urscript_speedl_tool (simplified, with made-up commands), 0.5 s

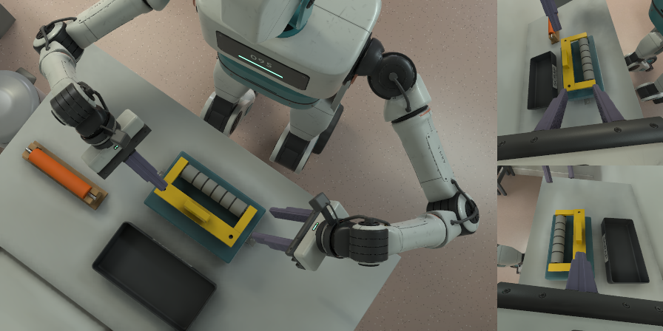R -177 1129 147, 48 77 -43, -67 0 -74, 0. L 47 1112 58, -61 78 16, 55 28 78, 54. Base. Camera 1295, 1 99 16, 100 -1 0

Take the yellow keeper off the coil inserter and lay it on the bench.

right: speedl(in_tool([0.024, -0.006, 0.022, 0.00, 0.00, -0.07]), a=5)
right: rq_move(175)
left: speedl(in_tool([0.000, 0.000, 0.000, 0.00, 0.00, 0.00]), a=5)
left: rq_move(147)
set_base([0.000, 0.000, 0.000])
